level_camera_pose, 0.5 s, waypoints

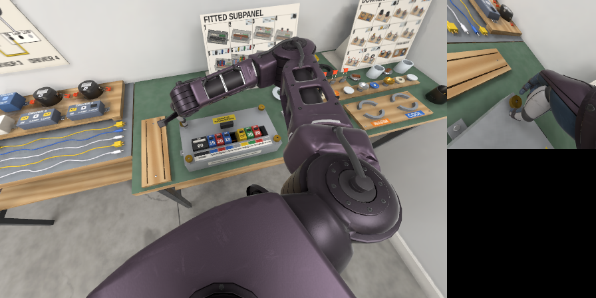R -153 441 351, 0 100 0, -53 0 85, 21, tips 13 16 105, 12 62 105, 6 37 62, -8 34 55, -18 33 50. Base. Camera 1377, 0 88 47, 100 0 0
R462610338500600500447500585021t500500500i500500500m500500500r500500500l500500500 B500500500

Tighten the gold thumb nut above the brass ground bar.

R473605355500600500423500563021i500499500
